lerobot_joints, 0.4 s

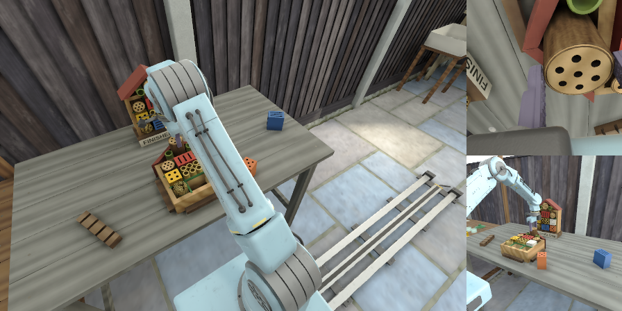R joints -6 49 -10 77 -9 64 66, 678 5 128, 0 -1 -100, -100 -2 0, 54. Torso joints 529. Base. Camera 7 143 715, 57 -35 -74, -53 -85 0
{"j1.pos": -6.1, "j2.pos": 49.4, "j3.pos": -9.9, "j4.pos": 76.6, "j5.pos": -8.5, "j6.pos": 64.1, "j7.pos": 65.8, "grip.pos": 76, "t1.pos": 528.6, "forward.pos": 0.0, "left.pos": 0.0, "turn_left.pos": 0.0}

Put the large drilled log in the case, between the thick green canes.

{"j1.pos": -5.8, "j2.pos": 52.2, "j3.pos": -9.6, "j4.pos": 77.7, "j5.pos": -6.5, "j6.pos": 59.3, "j7.pos": 66.9, "grip.pos": 61, "t1.pos": 528.7, "forward.pos": 0.0, "left.pos": 0.2, "turn_left.pos": 0.0}
